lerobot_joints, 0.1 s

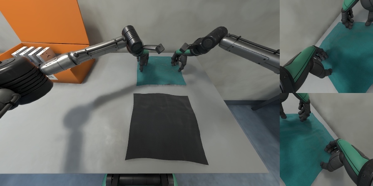R joints 93 55 -79 93 70 -57 22, 644 -215 25, 0 -1 -100, 94 34 0, 42, tips 15 18 124, 21 75 125, 4 75 125, -13 76 122, -28 78 109. L joints 94 22 -80 85 52 -68 46, 642 -20 27, 2 1 -100, -94 34 -2, 41, tips 14 -19 125, 21 -75 125, 4 -75 125, -13 -76 122, -28 -78 109. Torso joints 142. Base. Head 0 38. Camera 197 0 369, 60 0 -80, 0 -100 0
{"right_j1.pos": 93.3, "right_j2.pos": 54.7, "right_j3.pos": -78.8, "right_j4.pos": 93.5, "right_j5.pos": 70.1, "right_j6.pos": -56.9, "right_j7.pos": 21.6, "right_grip.pos": 44, "right_thumb_x.pos": 14.8, "right_thumb_y.pos": 18.3, "right_thumb_z.pos": 124.3, "right_index_x.pos": 21.4, "right_index_y.pos": 75.0, "right_index_z.pos": 125.1, "right_middle_x.pos": 4.4, "right_middle_y.pos": 75.5, "right_middle_z.pos": 125.4, "right_ring_x.pos": -12.8, "right_ring_y.pos": 75.9, "right_ring_z.pos": 122.1, "right_little_x.pos": -27.8, "right_little_y.pos": 78.0, "right_little_z.pos": 109.4, "left_j1.pos": 94.3, "left_j2.pos": 21.6, "left_j3.pos": -80.1, "left_j4.pos": 84.5, "left_j5.pos": 52.1, "left_j6.pos": -67.6, "left_j7.pos": 46.0, "left_grip.pos": 43, "left_thumb_x.pos": 14.5, "left_thumb_y.pos": -19.0, "left_thumb_z.pos": 124.6, "left_index_x.pos": 21.3, "left_index_y.pos": -75.3, "left_index_z.pos": 125.3, "left_middle_x.pos": 3.8, "left_middle_y.pos": -74.9, "left_middle_z.pos": 125.3, "left_ring_x.pos": -12.8, "left_ring_y.pos": -75.7, "left_ring_z.pos": 121.8, "left_little_x.pos": -27.5, "left_little_y.pos": -77.6, "left_little_z.pos": 109.1, "t1.pos": 142.3, "forward.pos": 0.0, "left.pos": 0.0, "turn_left.pos": 0.0, "pan.pos": 0.0, "tilt.pos": 38.1}

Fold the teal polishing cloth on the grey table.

{"right_j1.pos": 93.1, "right_j2.pos": 54.7, "right_j3.pos": -78.8, "right_j4.pos": 93.5, "right_j5.pos": 69.9, "right_j6.pos": -56.8, "right_j7.pos": 21.7, "right_grip.pos": 44, "right_thumb_x.pos": 15.0, "right_thumb_y.pos": 18.8, "right_thumb_z.pos": 124.3, "right_index_x.pos": 21.4, "right_index_y.pos": 75.1, "right_index_z.pos": 125.1, "right_middle_x.pos": 4.5, "right_middle_y.pos": 75.5, "right_middle_z.pos": 125.3, "right_ring_x.pos": -12.7, "right_ring_y.pos": 75.1, "right_ring_z.pos": 122.1, "right_little_x.pos": -27.7, "right_little_y.pos": 78.2, "right_little_z.pos": 109.4, "left_j1.pos": 94.1, "left_j2.pos": 21.6, "left_j3.pos": -80.1, "left_j4.pos": 84.7, "left_j5.pos": 52.0, "left_j6.pos": -67.5, "left_j7.pos": 46.1, "left_grip.pos": 43, "left_thumb_x.pos": 14.6, "left_thumb_y.pos": -18.7, "left_thumb_z.pos": 124.7, "left_index_x.pos": 21.3, "left_index_y.pos": -75.4, "left_index_z.pos": 125.3, "left_middle_x.pos": 3.9, "left_middle_y.pos": -75.0, "left_middle_z.pos": 125.2, "left_ring_x.pos": -12.7, "left_ring_y.pos": -75.9, "left_ring_z.pos": 121.8, "left_little_x.pos": -27.5, "left_little_y.pos": -77.8, "left_little_z.pos": 109.0, "t1.pos": 142.3, "forward.pos": -0.1, "left.pos": 0.2, "turn_left.pos": 0.0, "pan.pos": 0.1, "tilt.pos": 38.1}
